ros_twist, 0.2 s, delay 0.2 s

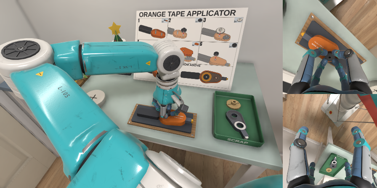R 286 43 152, 0 0 -100, 0 100 0, 126, tips 0 -73 123, 72 0 123, 0 72 123, -72 0 123. L 319 417 49, 0 0 -100, -98 -19 0, 20, tips 0 16 122, 17 0 122, 0 -17 122, -17 0 121. Camera 17 249 465, 55 49 -68, 57 -81 -12

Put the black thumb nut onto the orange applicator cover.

right_twist: {linear: {x: 0.000, y: 0.000, z: 0.000}, angular: {x: 0.00, y: 0.00, z: 0.00}}
right_gripper: {position: 0.126}
right_thumb: {thumb_x: 0.000, thumb_y: 0.000, thumb_z: 0.000}
right_index: {index_x: 0.000, index_y: 0.000, index_z: 0.000}
right_middle: {middle_x: 0.000, middle_y: 0.000, middle_z: 0.000}
right_ring: {ring_x: 0.000, ring_y: 0.000, ring_z: 0.000}
left_twist: {linear: {x: -0.003, y: 0.003, z: -0.001}, angular: {x: 0.00, y: 0.01, z: -1.03}}
left_gripper: {position: 0.005}
left_thumb: {thumb_x: 0.000, thumb_y: 0.000, thumb_z: 0.000}
left_index: {index_x: 0.000, index_y: 0.000, index_z: 0.000}
left_middle: {middle_x: 0.000, middle_y: 0.000, middle_z: 0.000}
left_ring: {ring_x: 0.000, ring_y: 0.000, ring_z: 0.000}
